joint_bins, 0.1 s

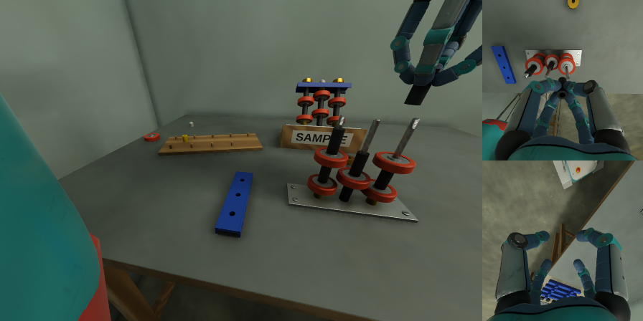R joints 130 80 -119 126 117 -71 37, 355 -285 218, 0 0 -100, 94 33 0, 57, tips 0 -35 123, 35 0 123, 0 35 123, -35 0 123. L joints 100 34 -75 88 -77 92 62, 453 53 208, -1 1 -100, 98 -21 -1, 9, tips 0 11 122, 12 0 122, 0 -11 122, -11 0 122. Torso joints 447. Base. Head 44 30. Camera 142 62 215, 62 60 -50, 69 -72 0

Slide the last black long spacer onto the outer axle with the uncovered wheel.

128 128 128 128 128 128 128 115 128 128 128 128 128 128 128 128 128 128 128 128 127 126 127 127 127 127 128 0 128 128 128 128 128 128 128 128 128 128 128 128 128 128 128 128 128 128
